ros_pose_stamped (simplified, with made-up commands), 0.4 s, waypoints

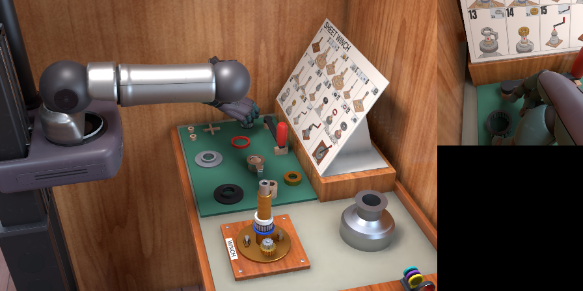R 534 364 61, 28 49 -82, 87 -49 0, 35, tips 15 12 125, 15 81 125, 6 43 74, -10 40 66, -21 39 60. Base. Camera 206 -1041 954, 14 81 -57, 98 -19 -3
pose: {position: {x: 0.5337, y: 0.3637, z: 0.0612}, orientation: {x: -0.824, y: -0.483, z: -0.257, w: 0.149}}
gripper: {position: 0.0354}
thumb: {thumb_x: 0.0151, thumb_y: 0.0120, thumb_z: 0.1245}
index: {index_x: 0.0147, index_y: 0.0814, index_z: 0.1251}
middle: {middle_x: 0.0063, middle_y: 0.0434, middle_z: 0.0741}
ring: {ring_x: -0.0096, ring_y: 0.0399, ring_z: 0.0660}
little: {little_x: -0.0211, little_y: 0.0389, little_z: 0.0597}
base: {forward: 0.0000, left: 0.0000, turn_left: 0.000}

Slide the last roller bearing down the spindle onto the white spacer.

pose: {position: {x: 0.5389, y: 0.3736, z: 0.0295}, orientation: {x: -0.825, y: -0.479, z: -0.261, w: 0.149}}
thumb: {thumb_x: 0.0152, thumb_y: 0.0121, thumb_z: 0.1237}
index: {index_x: 0.0147, index_y: 0.0815, index_z: 0.1251}
middle: {middle_x: 0.0063, middle_y: 0.0437, middle_z: 0.0733}
ring: {ring_x: -0.0096, ring_y: 0.0399, ring_z: 0.0654}
little: {little_x: -0.0209, little_y: 0.0389, little_z: 0.0598}
base: {forward: -0.0002, left: -0.0002, turn_left: 0.000}
